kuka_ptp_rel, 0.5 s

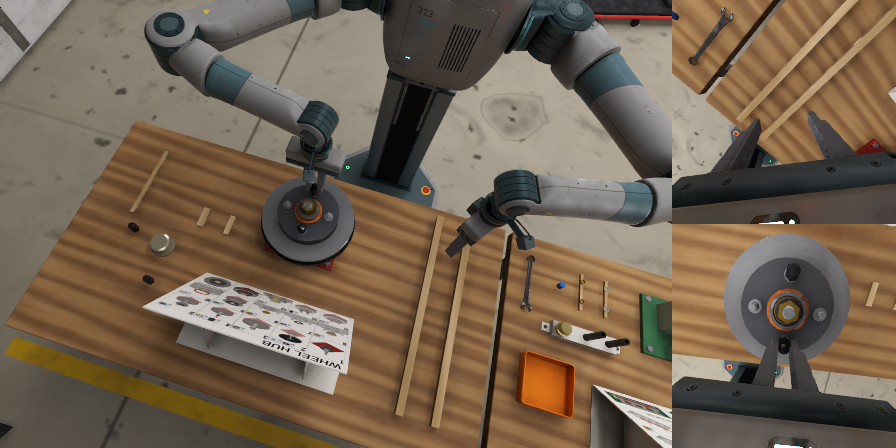R joints 89 46 -95 129 -95 86 -97, 472 -200 163, 0 0 -100, -1 -100 0, 18. L joints 87 45 -90 122 87 -90 131, 506 199 179, 0 0 -100, 80 -60 0, 80. Torso joints 803. Base. Camera 932 -59 1044, -39 -6 -92, -29 95 6

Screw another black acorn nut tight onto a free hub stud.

R: PTP_REL {A1 -1.24, A2 0.03, A3 1.55, A4 -0.32, A5 0.13, A6 1.03, A7 58.58}
R: GRIP(0.3)
